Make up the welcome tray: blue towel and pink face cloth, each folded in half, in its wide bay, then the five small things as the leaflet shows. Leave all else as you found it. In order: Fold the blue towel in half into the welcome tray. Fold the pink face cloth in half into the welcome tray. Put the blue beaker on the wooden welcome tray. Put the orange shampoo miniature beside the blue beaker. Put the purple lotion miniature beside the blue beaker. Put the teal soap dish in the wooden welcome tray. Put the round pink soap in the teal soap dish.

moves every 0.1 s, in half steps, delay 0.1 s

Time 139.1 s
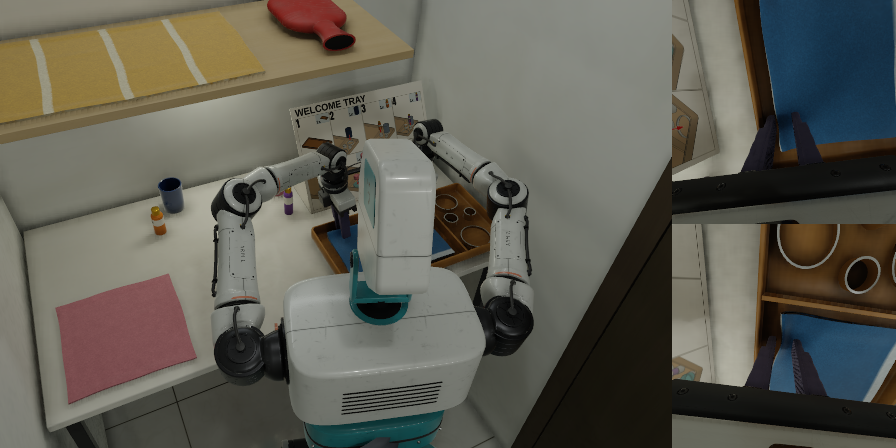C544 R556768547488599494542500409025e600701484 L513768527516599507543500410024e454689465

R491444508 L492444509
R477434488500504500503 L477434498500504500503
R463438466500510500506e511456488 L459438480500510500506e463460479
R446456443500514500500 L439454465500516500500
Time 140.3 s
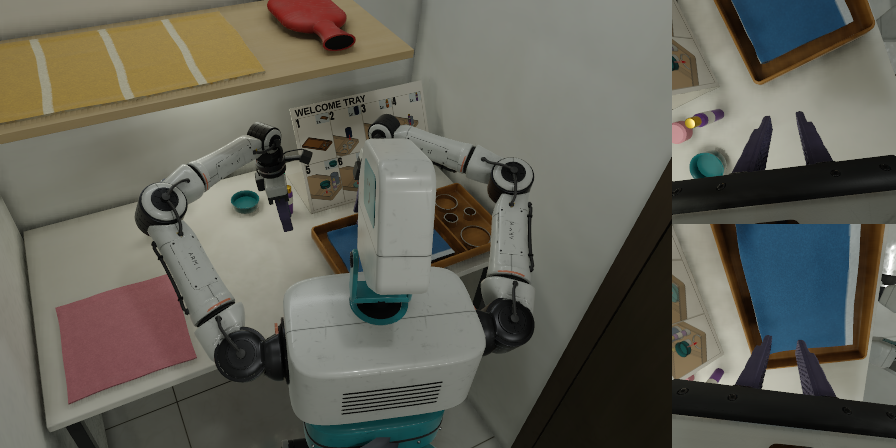C544 R517746516484599499510500401038e593683480 L471746511517599503511501401037e420679446

R398492476499520508503 L401494508498520504503e473514486
R393494489499520508500 L399498520498520504500e482516494
R388496495501520510500 L397498527500520503500e491516502
R388498498501520510500 L395500531500520503500
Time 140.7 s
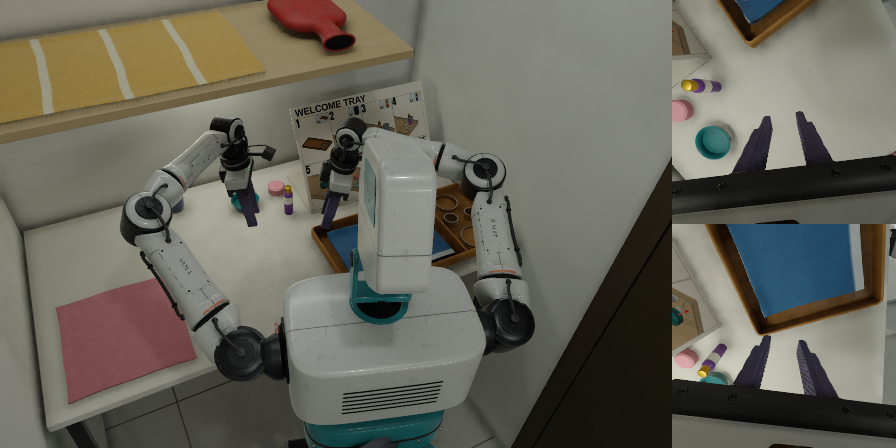C544 R494745513479598501495500400041e577682481 L449745515515599499495500400040e415683445

R389498503502520512500 L395498531501520504500
R388498504502520512500 L395498534502520506500
R393498504503518510500 L404498532501520504500
R433498502502512506500 L440500519501512504500
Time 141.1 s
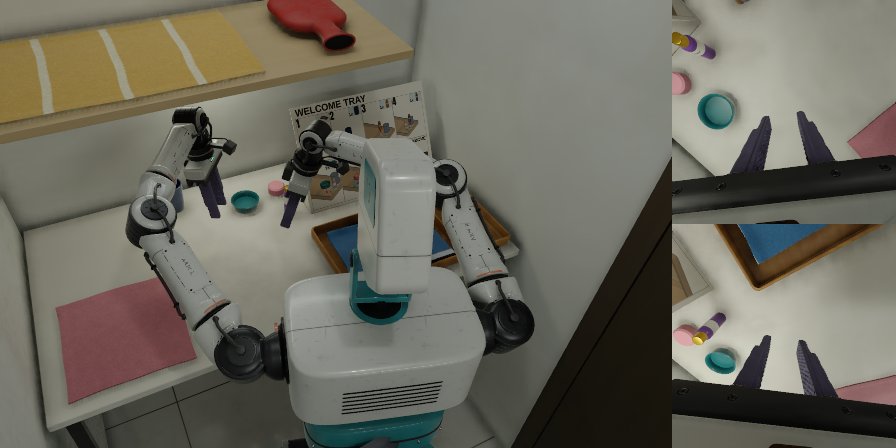C544 R468744513472596505480500402041e556686477 L425744522513599497479500402040e418687449

L481500508
hold
hold
R498500501501500502500
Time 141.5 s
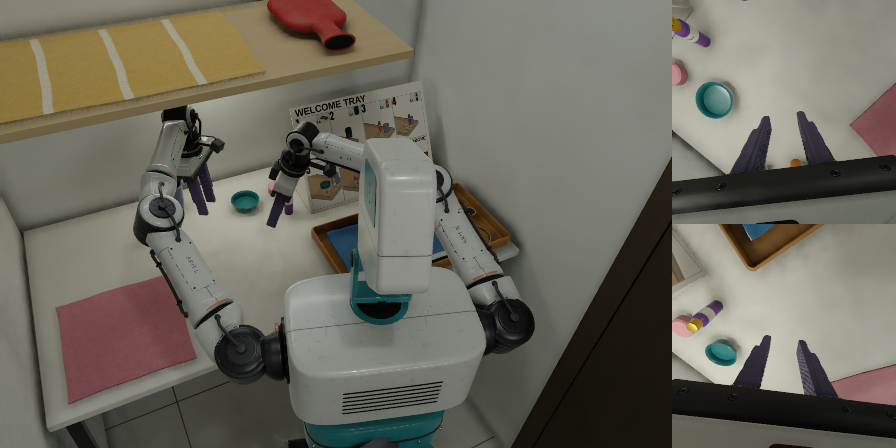C544 R467744514471596506478500402041e554686476 L424744523512599498479500402040e419688450

hold
R501500502 B500500503
B500500512
B500500525
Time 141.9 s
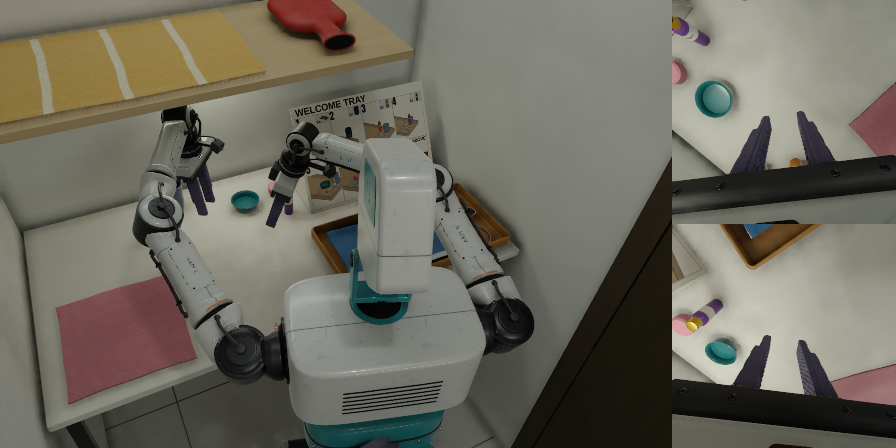C544 R466744513471595506480500402041e553686477 L422744522511599498480500402040e418688449

R497500497 B500500538
L496500498 B500500549
R497500500500498500500 B500500558
R497500500 L499500498 B500500566
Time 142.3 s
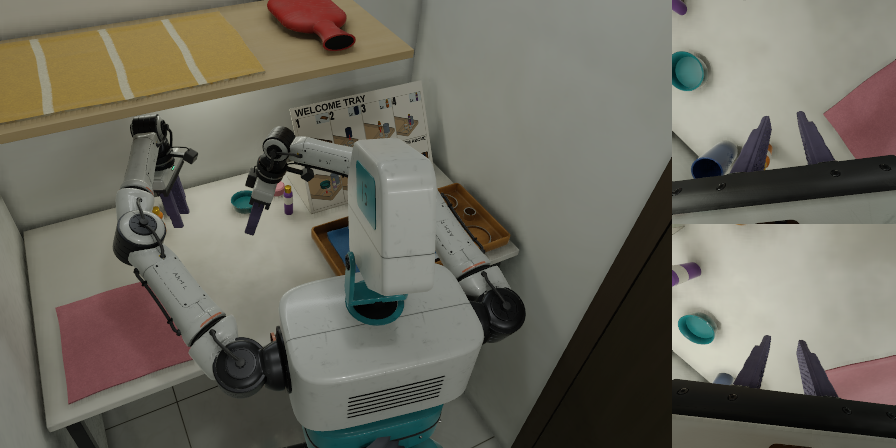C544 R448744503470595502494500400041e540686480 L404744506511599500494500400040e410688433

B500500572
L499500498 B500500575
B500500575
B500500573
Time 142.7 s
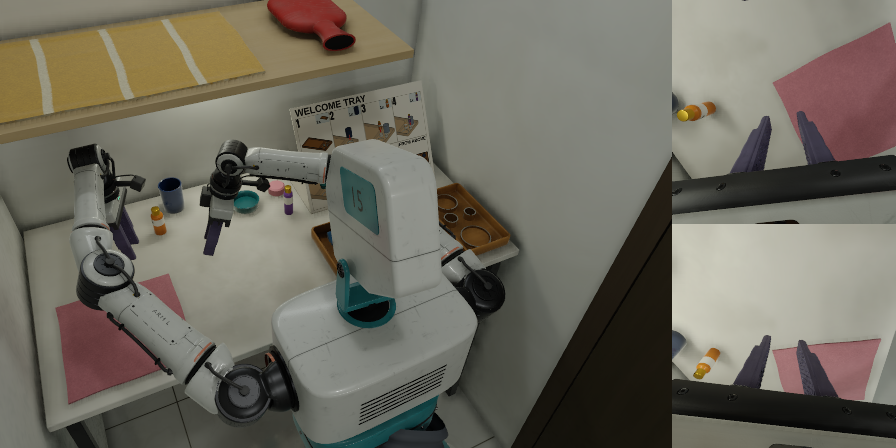C544 R424744483471595495517500401041e519686480 L381744475511599503517501401040e403688406

B500500569
B500500562
B500500554
L501500502 B500500543
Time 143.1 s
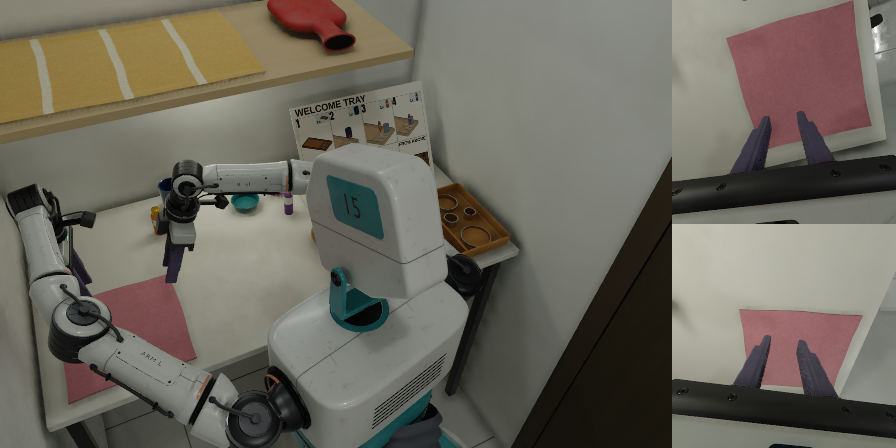C544 R408744462472595490535500406041e501686477 L367744446511599505535501406040e402688382

R501500502 B500500532
L503500503 B500500519
hold
R501500504 L503500503
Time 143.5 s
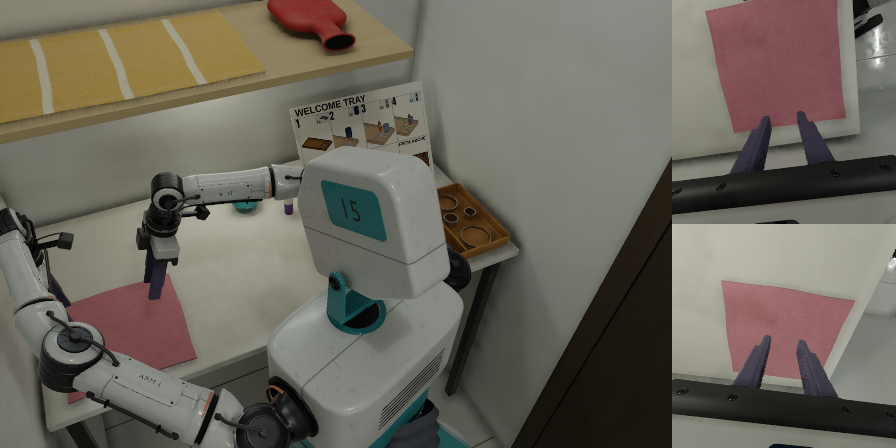C544 R404744454473595488541500409041e496686476 L364744436510599505541501409040e403688374

hold
R500500500
hold
R500500500500502500500
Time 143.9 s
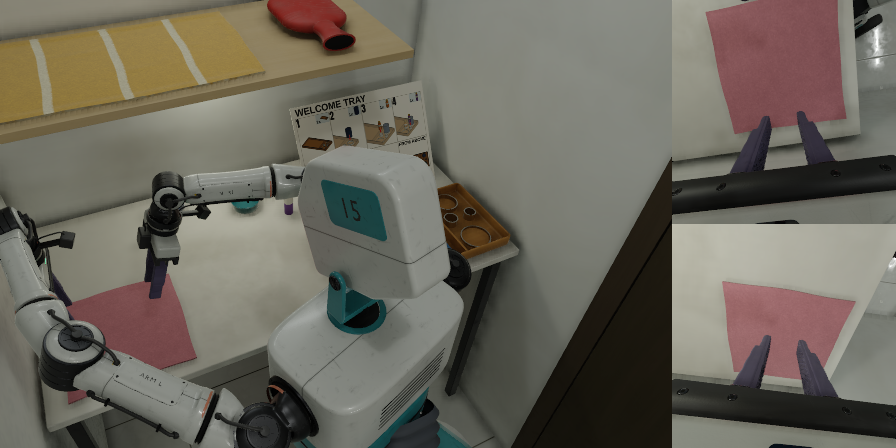C544 R404744455473595488541500409041e496686476 L364744436510599505541500409040e403688375

hold
hold
R500534500 L500534500
R500566500 L500566500500502500500
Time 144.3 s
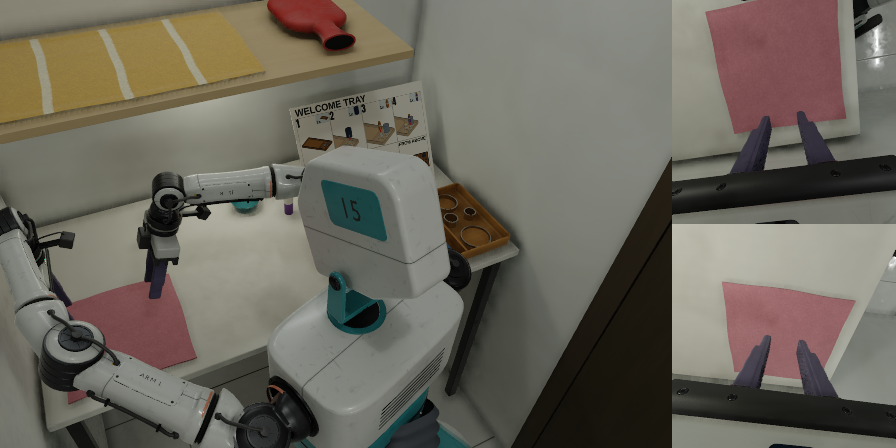C544 R404747455472595488541500409041e496687477 L364747436510599505541501409040e402689374

R500580500 L499582498
R500576500500502500500 L500578500
R500570500 L502572499500502500500
R499564498 L499564498
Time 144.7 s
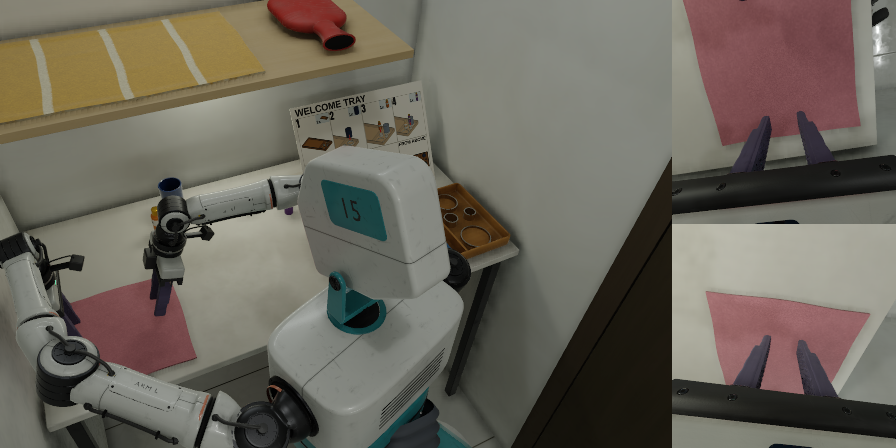C544 R404763455473595488540500408041e495694480 L364764436511599505540500408040e400696371

R500552500 L500552500
R502538499500500500492 L500538500500500500492
R500520500 L500520500500498500500
R500506500500498500490 L500506500500498500490
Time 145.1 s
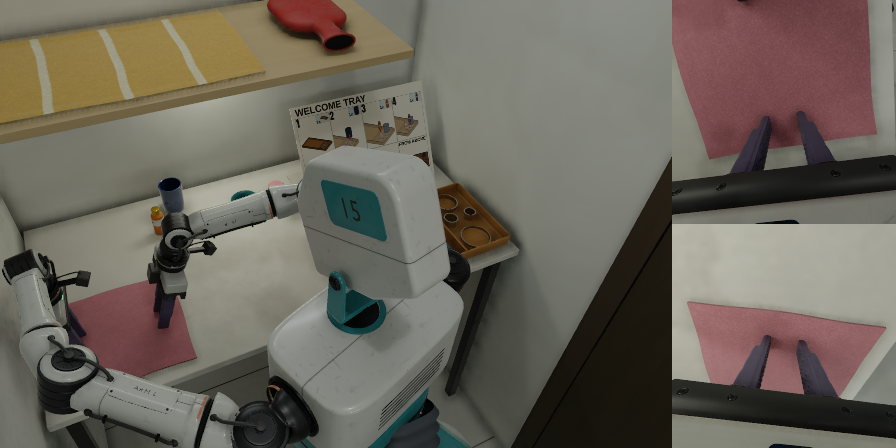C544 R404771454472595488540500408041e495698481 L364772436511599505540500408040e399699371

R500506500
R500506500500498500490 L499504498500498500490
R500506500500498500490 L499506498500498500490
R500506500500498497490 L499506498499498498490
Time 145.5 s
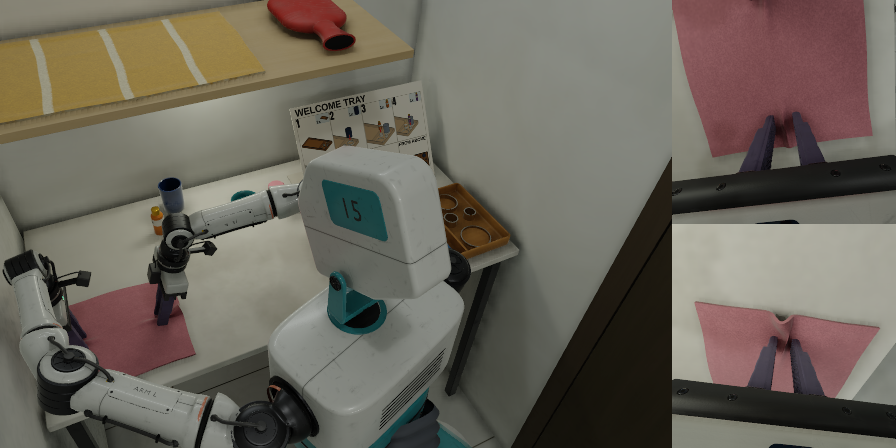C544 R404771454472595488541500409021e495698481 L364772436510599505541501409021e399699371

R500506500500498497500 L500506500499498498490
R500506500500498500490 L500506500500498500491
R500506500500498500500 L500504500500498500494
R501506502499498498494
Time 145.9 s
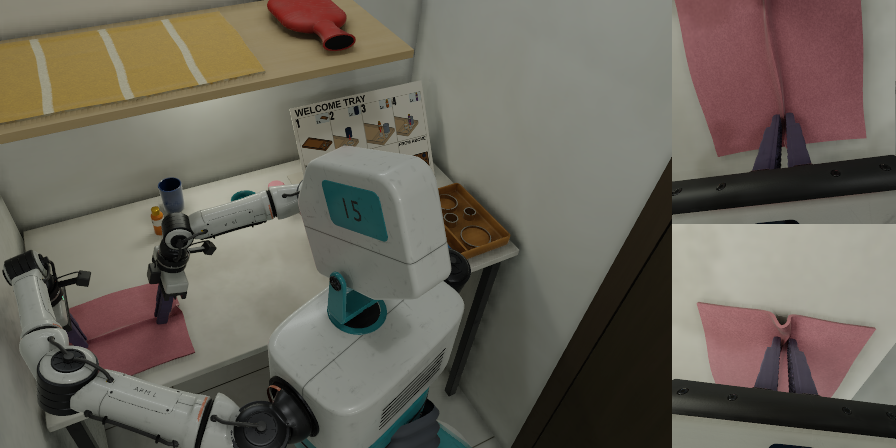C544 R404771454472595487542500409004e495699481 L364772436510599505543500410004e399699371

R500506500499498498494
hold
R500506500502500499500
hold
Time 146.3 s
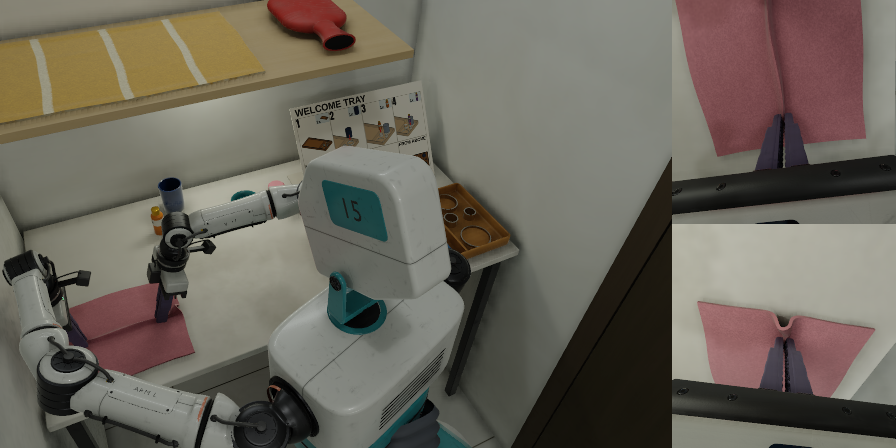C544 R404771454473595487543500410004e495699481 L364772436510599505543500410004e399699371

hold
hold
R504470502 L504470499
R511436504 L510434499500498500500
R522422507500496500500 L527420501500496500500e508454488
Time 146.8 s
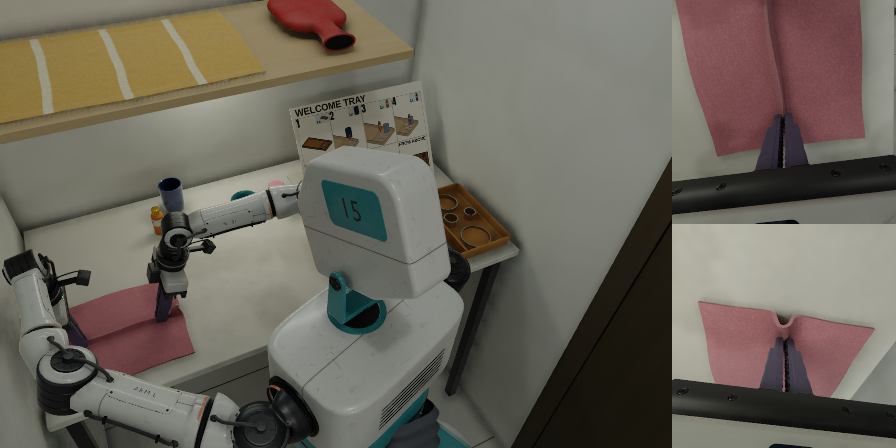C544 R404767455473595487543500410004e496695481 L364768436511599505543500410004e399696370

R536432511500492500500 L544430502500494500500
R550444515500488500500 L561444501500488500500
R562450518500486500500 L577450500499484498500
R569456520499484498500 L585456501499484498500
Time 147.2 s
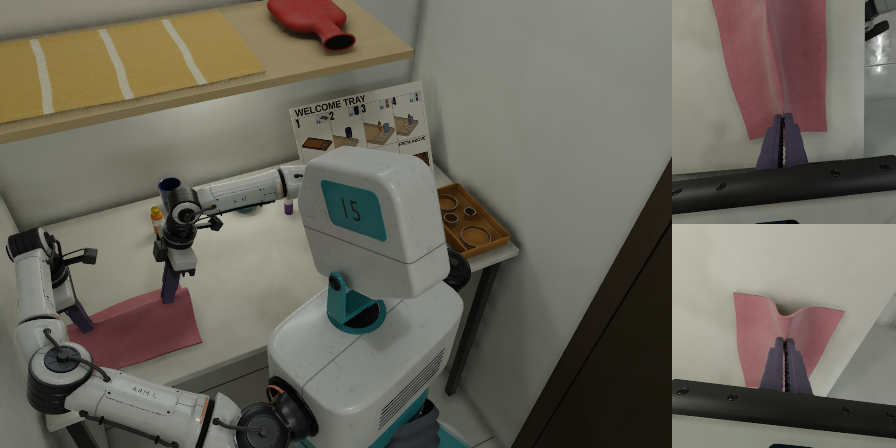C544 R413753457473595486549501413004e505687489 L375753436509599506549501413004e401688363

R572460523499482498500e559474544 L589458503502484499500
R575460523499482498500e561474540 L591460502502482499500
R576460522499482498500 L592460500499480498500
R575460523499480498500 L593460502499482498500
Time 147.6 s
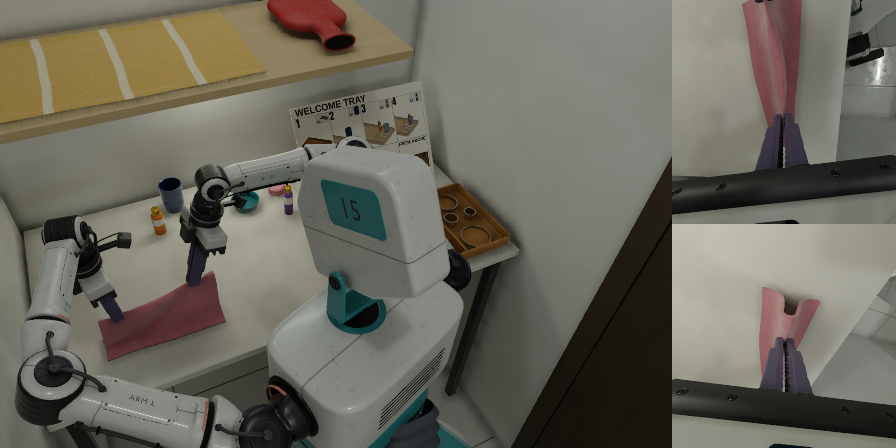C544 R429744462475595482559501420004e519682499 L395744436508599508560501420004e403681357

R575462523500480497500 L592460503500482497500
R575460523500482497500 L591460502500482497500e519464497
R575460523499482498500 L592460500499482498500
R575460523499482498500 L593460502499482498500
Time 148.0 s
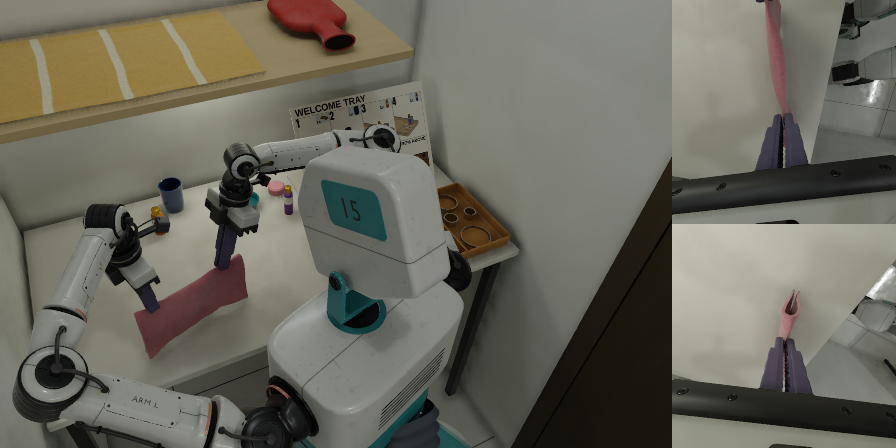C544 R448734468478595479571500430004e533680505 L417734437507599508571501430004e407673356

R569464522502482499500 L584464502500484497500
R543478513 L551478501500490497500
R514492504499496498500
L500500500
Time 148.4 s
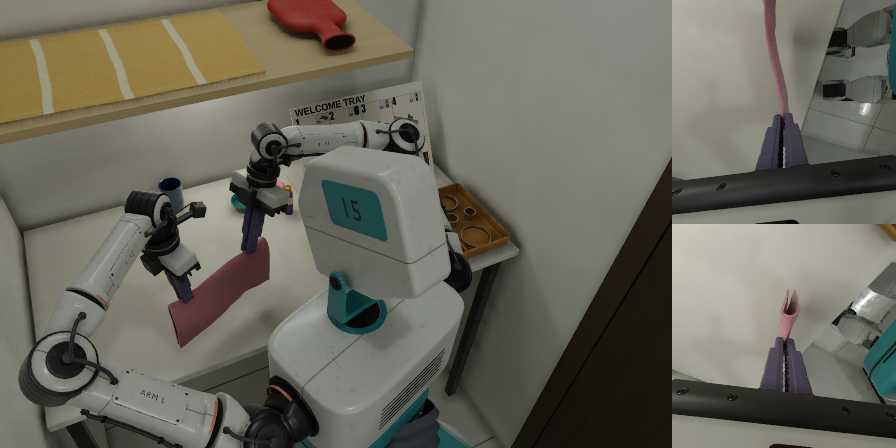C544 R457729471480595478577501436004e541680508 L429729437507599509577500436004e410669357

hold
hold
hold
hold
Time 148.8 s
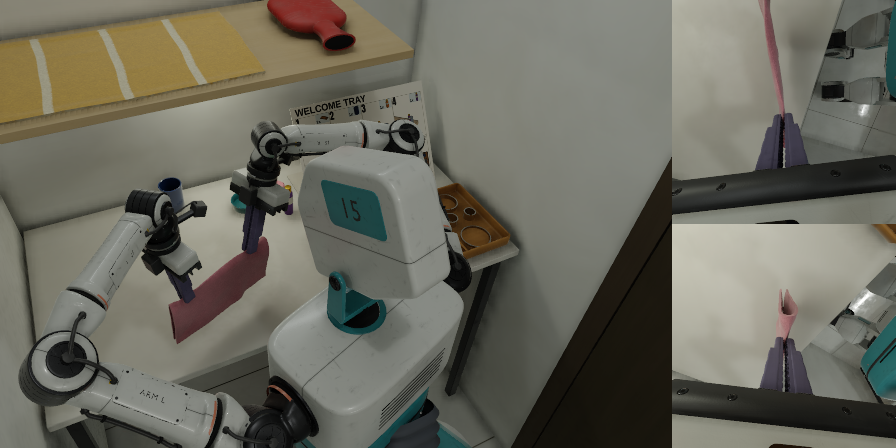C544 R457729471481595477577500436004e541680508 L429729437508599509577500436004e409669357

hold
hold
hold
hold
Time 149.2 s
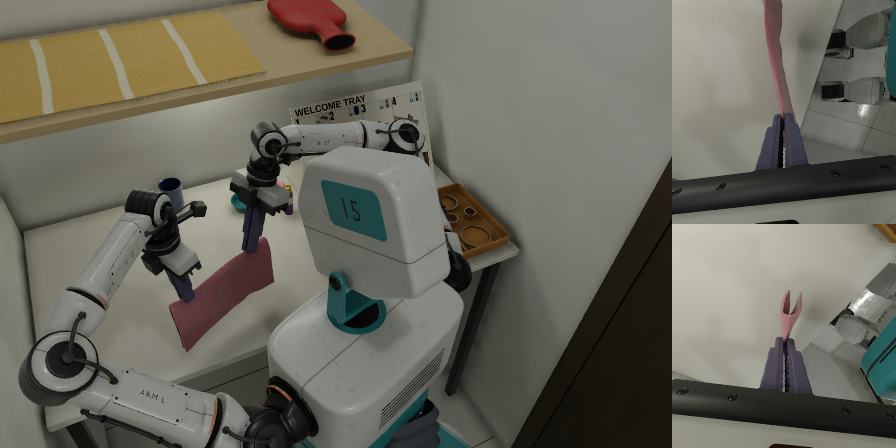C544 R457729471481595477577500436004e541680508 L429729437508599509577500436004e409669357

B500500499
B500500492
B500500481
R501500502 L501500502 B500500468
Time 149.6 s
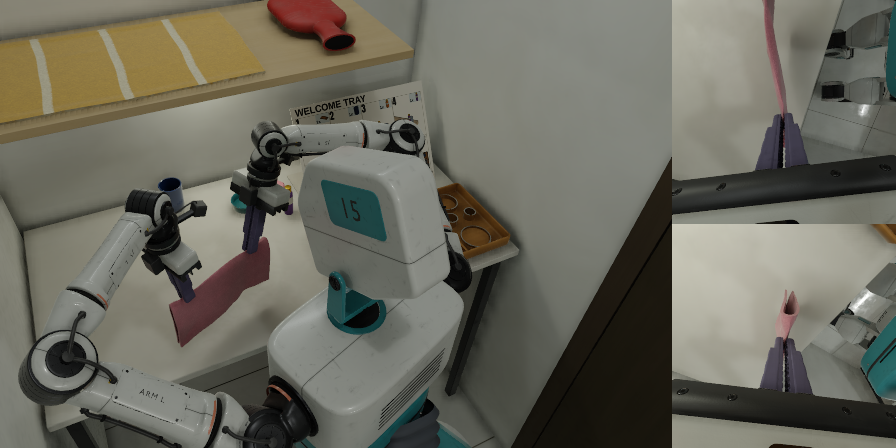C544 R458729472480595477576500435004e544680507 L430729438508599509576500435004e409669360

B500500456
L501500502 B500500446
R501500502 B500500437
R503500500 L501500502 B500500431
